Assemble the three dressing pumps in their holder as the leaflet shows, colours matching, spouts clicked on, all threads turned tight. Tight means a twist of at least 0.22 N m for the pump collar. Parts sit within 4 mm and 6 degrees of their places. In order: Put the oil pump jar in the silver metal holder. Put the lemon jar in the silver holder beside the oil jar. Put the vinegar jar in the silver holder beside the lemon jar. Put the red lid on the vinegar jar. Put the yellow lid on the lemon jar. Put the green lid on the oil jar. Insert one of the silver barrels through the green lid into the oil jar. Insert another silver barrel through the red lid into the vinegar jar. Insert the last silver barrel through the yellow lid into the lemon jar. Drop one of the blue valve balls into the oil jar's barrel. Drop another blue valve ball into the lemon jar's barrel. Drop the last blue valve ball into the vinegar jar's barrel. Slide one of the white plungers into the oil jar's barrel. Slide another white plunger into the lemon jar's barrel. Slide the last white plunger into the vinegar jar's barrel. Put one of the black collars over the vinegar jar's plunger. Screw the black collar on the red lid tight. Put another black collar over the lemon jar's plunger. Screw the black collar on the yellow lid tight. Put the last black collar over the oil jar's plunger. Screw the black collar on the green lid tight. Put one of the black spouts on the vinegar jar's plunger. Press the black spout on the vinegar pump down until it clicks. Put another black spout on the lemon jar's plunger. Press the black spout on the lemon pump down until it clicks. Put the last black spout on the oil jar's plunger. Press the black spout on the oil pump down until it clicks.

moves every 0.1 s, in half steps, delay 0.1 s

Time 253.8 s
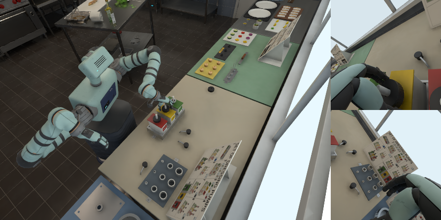C551 R413679351500600500594500467057t512505604i520574605m505574605e335679338 L487718433500600499406500467057t513496605i520426606m505426606e468658498

L497496503500476500500
hold
hold
hold
L499496503t500495500i500504500m500505500e498498494
L501494502e493492494
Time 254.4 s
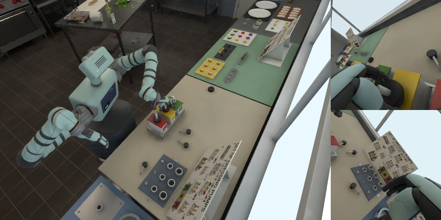C551 R413679351500600500594500467057t512505604i520574605m505574605e335679338 L486718433500600500412500453057t513496605i520426606m505426606e465655495

Li500504500m500505500e493492494
L498496501500502500500t500496500i500504500m500505500
Lt500496500i500505500m500505500
L499500503500504500500t500496500i500505500m500501500
L499498503500506500500t500501500i500505500
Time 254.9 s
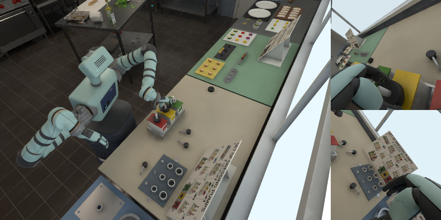C551 R413679351500600500594500467057t512505604i520574605m505574605e335679338 L487718433500600500411500454045t513490605i520433606m505433606e464654495

L499498503500508500500t500496500i499502500m500503499
L499498503500514500500t500488499i499505499m500507498
L499498503500522500500t501479497i499508499m500510498
L497498503500540500500m500509498
L497498503498560501500t501479496i499509498m500510497
